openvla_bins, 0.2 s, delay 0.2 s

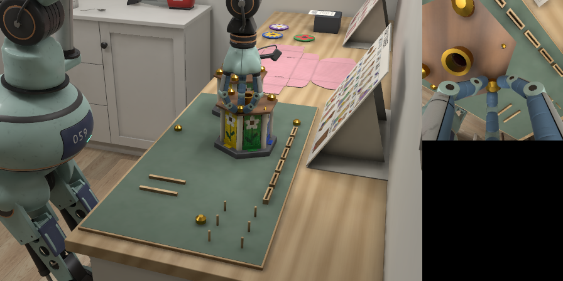R 71 -83 1210, 0 89 46, -10 46 -88, 16, tips 0 -16 146, 14 8 146, -15 8 146. Base. Camera 634, 0 -89 -46

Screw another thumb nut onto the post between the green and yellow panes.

128 127 128 128 208 170 3 128 127 129 131 129 129 127 130 129 128 128 128
